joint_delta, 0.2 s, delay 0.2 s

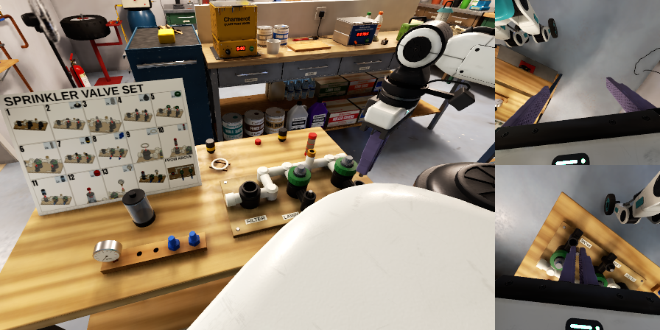R joints 81 131 -75 124 100 -94 2, 160 -538 136, 0 0 -100, 14 99 0, 8. L joints 2 123 19 95 126 -105 15, 345 440 338, 0 0 -100, 0 100 0, 128. Torso joints 372. Base. Head -50 42. Camera 124 -64 488, 48 -57 -67, -77 -64 0

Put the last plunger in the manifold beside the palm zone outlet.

R499505465494481529485492 L500500500501500500501500 E501500
